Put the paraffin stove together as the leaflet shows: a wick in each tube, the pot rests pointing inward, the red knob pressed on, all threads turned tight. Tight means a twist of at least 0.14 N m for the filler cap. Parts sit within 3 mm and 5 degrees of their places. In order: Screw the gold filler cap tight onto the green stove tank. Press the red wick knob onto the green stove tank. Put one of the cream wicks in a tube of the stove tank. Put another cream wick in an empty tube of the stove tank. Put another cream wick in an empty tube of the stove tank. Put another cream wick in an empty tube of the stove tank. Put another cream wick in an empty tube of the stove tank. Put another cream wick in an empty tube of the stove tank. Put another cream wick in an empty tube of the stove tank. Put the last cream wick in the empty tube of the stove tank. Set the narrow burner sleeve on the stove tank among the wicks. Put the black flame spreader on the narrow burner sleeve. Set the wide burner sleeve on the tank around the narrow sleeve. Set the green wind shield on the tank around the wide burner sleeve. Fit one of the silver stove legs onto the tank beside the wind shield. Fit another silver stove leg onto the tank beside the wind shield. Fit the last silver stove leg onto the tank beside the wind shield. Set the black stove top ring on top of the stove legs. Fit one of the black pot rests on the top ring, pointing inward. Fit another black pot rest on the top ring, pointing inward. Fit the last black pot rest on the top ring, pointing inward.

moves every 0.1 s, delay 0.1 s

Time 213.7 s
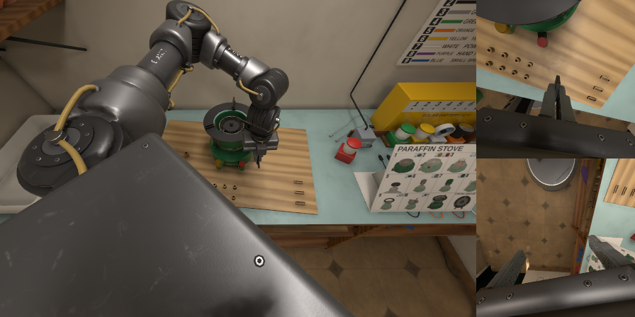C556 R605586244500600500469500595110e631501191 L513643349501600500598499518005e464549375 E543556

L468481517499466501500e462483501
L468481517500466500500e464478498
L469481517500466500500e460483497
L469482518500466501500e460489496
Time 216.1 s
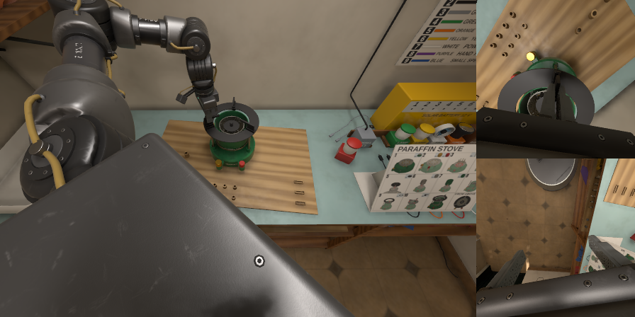C556 R605586244500600500469500595110e631501191 L470633385500600500459500591005e417543367 E543556

L501506499
L501506500
L500506500
L500505500
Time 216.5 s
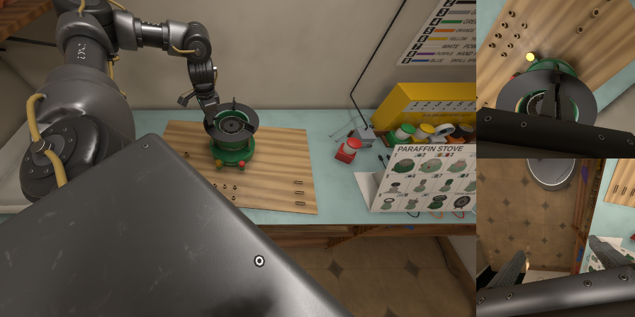C556 R605586244500600500469500595110e631501191 L470635385500600500459500591005e418544367 E543556

L500505500
L500504499
hold
hold
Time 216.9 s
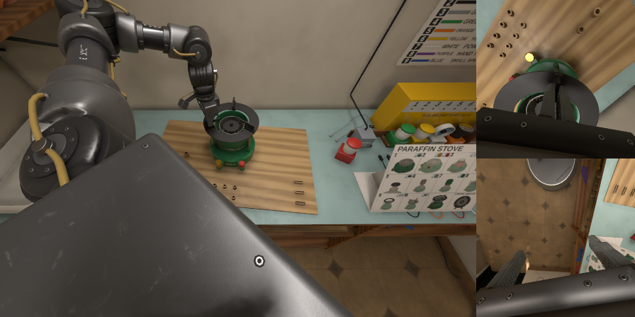C556 R605586244500600500469500595110e631501191 L470637385500600500459500591005e418544367 E543556

hold
L500501500500500500517
hold
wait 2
L500499500
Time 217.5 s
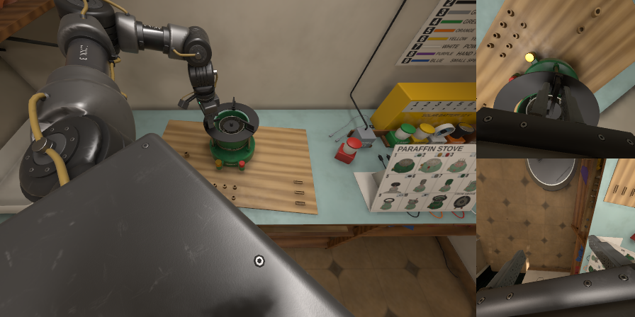C556 R605586244500600500469500595110e631501191 L470637385500600500459500591022e418544367 E543556

L500493500
L500484500
L500474499e494487497
L500467498
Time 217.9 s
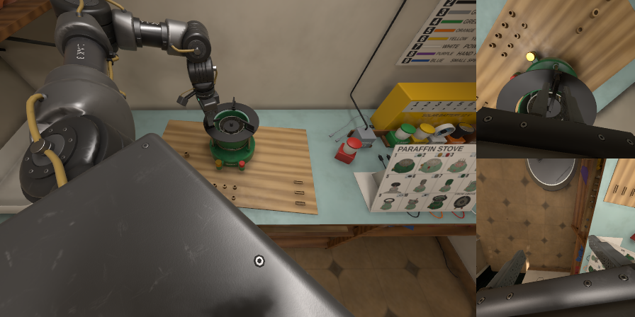C556 R605586244500600500469500595110e631501191 L470633385500600500459500591022e417543367 E543556

L499469492
L497478484
L496487472
L494494461
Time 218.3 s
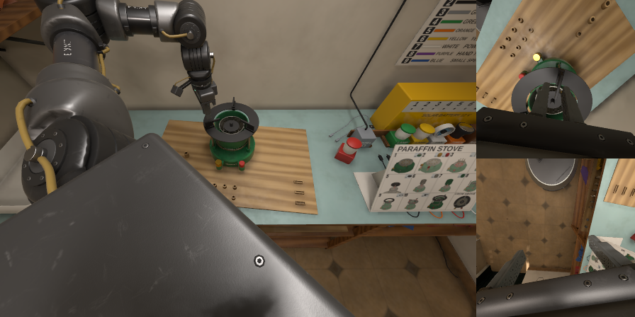C556 R605586244500600500469500595110e631501191 L469621380500600500458500591022e414539365 E543556

L493498455
L493499453
L494498460
L496499470e497497498
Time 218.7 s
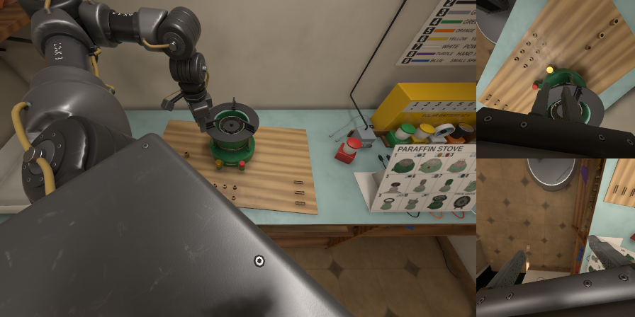C556 R605586244500600500469500595110e631501191 L467620362500600501459499591022e409540363 E543556

L498500483
hold
L500500499
hold
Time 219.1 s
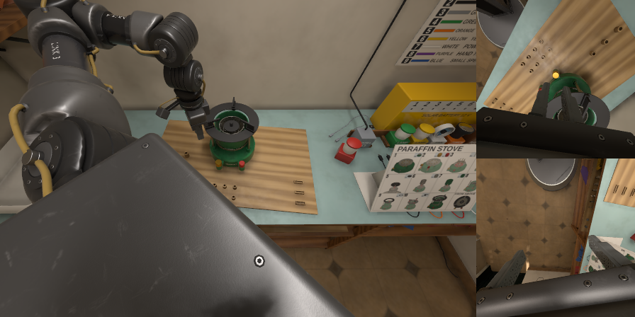C556 R605586244500600500469500595110e631501191 L466620356500600500459500591022e408539362 E543556

hold
hold
hold
hold
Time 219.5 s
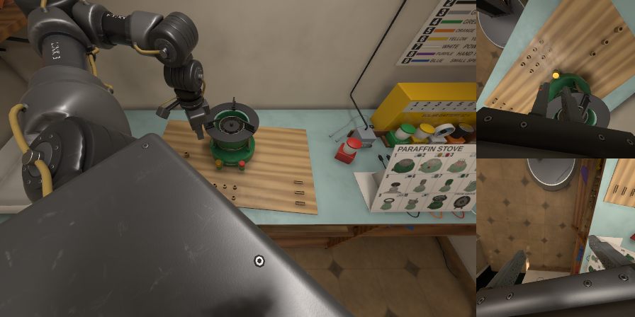C556 R605586244500600500469500595110e631501191 L466620356500600500459500591022e408539362 E543556

hold
hold
hold
hold
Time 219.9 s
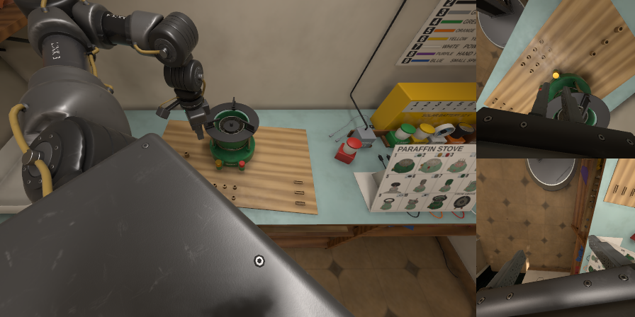C556 R605586244500600500469500595110e631501191 L466620356500600500459500591022e408539362 E543556

done
